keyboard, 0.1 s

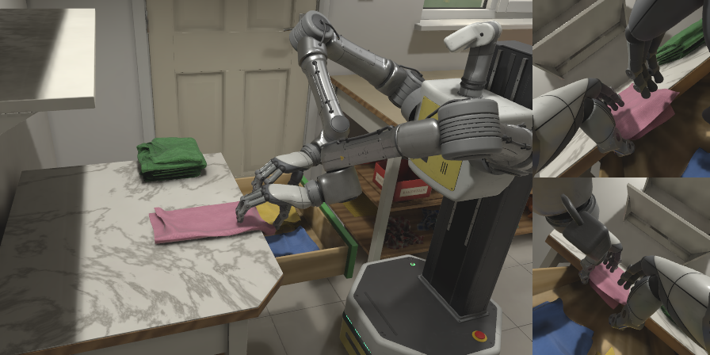R 45 641 1045, -46 84 -30, -70 -54 -46, 60, tips 12 13 134, 25 89 135, 7 89 135, -11 89 131. L 6 651 950, -54 84 -4, 83 54 8, 72, tips 11 -6 134, 25 -93 135, 6 -94 135, -11 -96 132. Base. Camera 1457, 2 49 87, 100 -5 0

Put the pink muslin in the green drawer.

R> x1 L> d2 r1 w1 x8 thumb 0 -2 0 index 0 2 0 middle 0 2 0 ring 0 3 0
